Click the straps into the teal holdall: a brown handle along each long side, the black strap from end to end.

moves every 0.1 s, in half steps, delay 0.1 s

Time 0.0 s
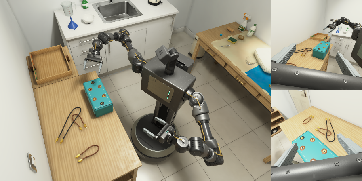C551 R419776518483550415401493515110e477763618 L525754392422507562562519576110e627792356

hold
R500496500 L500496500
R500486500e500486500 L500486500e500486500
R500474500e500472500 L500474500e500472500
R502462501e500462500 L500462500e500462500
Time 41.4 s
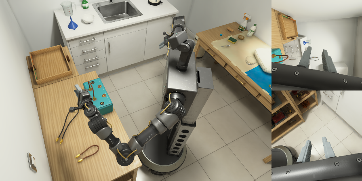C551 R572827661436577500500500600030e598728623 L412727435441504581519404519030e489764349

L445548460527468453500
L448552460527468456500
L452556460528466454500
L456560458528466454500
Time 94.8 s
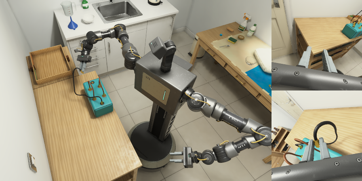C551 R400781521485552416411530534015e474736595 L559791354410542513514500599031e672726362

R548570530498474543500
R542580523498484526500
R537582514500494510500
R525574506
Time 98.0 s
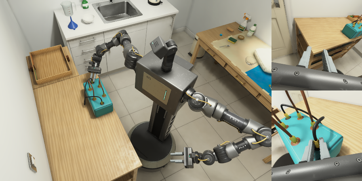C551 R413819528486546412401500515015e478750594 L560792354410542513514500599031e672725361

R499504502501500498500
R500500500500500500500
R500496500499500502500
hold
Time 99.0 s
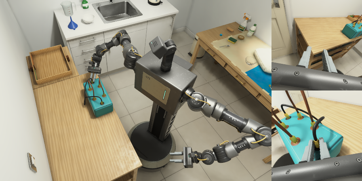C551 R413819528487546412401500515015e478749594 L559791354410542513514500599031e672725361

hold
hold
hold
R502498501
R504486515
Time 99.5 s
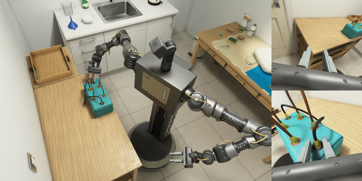C551 R413819528487546412401500515030e478749594 L559791354410542513514500599031e672725361

R505472534
R508458553508500499500
R511448567520500497500
R511442570530500497500
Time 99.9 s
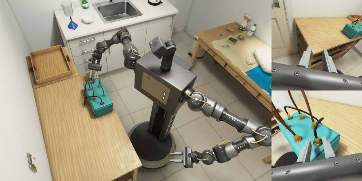C551 R414812537487550414401500515030e482738596 L559791354410542513514500599031e672725361

R512442565534500495500e515412503
R510442564535500493500e512410501
R509442563535500493500
R508452553531500495500
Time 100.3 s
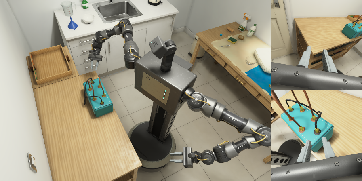C551 R416801549489568427401500516030e484723597 L559791354410542513514500599031e672726361

R506462539524500498500
R503474527517500497500
R501482518511500498500
R501492508
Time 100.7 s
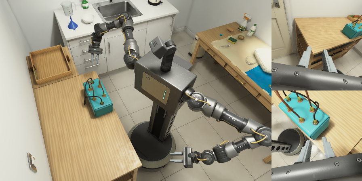C551 R418792559491581443401500516030e484707594 L559791354410542513514500599031e672725361

hold
hold
hold
hold
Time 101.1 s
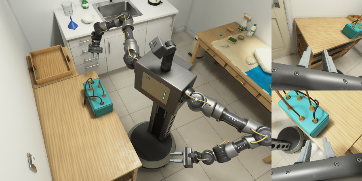C551 R418791560491582443401500516030e485707594 L559791354410542513514500599031e672725361

hold
hold
hold
hold
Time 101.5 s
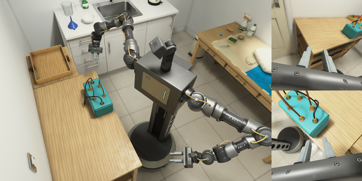C551 R418791560491582443401500516030e485707594 L559791354410542513514500599031e672725361

hold
hold
hold
hold
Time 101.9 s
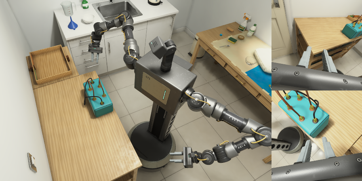C551 R418791560491582443401500516030e485707594 L559791354410542513514500599031e672725361

done
